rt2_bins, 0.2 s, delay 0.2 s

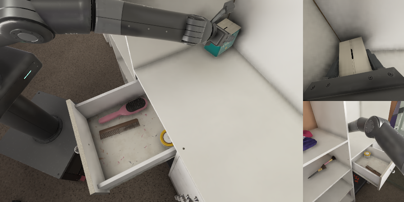R 866 484 875, 45 72 -52, 85 -53 -1, 72. Camera 815 -102 1336, -20 43 -88, 94 34 -5

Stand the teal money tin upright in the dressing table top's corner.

0 128 128 128 128 128 128 54
